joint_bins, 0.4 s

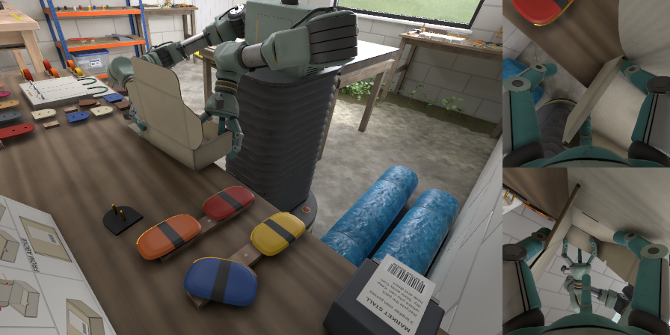R joints 56 38 -57 87 -82 72 5, 525 -51 856, -4 91 -42, -100 -5 -2, 102, tips 0 -63 147, 46 26 146, -53 31 147. L joints 103 31 -113 124 -148 106 45, 491 177 852, 43 25 -87, 88 -34 34, 97, tips 0 62 146, 48 -28 146, -45 -26 146. Torso joints 262. Base. Camera 865 664 1242, -59 -55 -59, -71 70 6

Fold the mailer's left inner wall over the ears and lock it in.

128 128 128 128 128 128 128 236 128 128 128 128 128 128 128 128 128 134 127 139 101 178 125 81 153 128 124 128 128 128 128 126 127 128 128 128 128 128
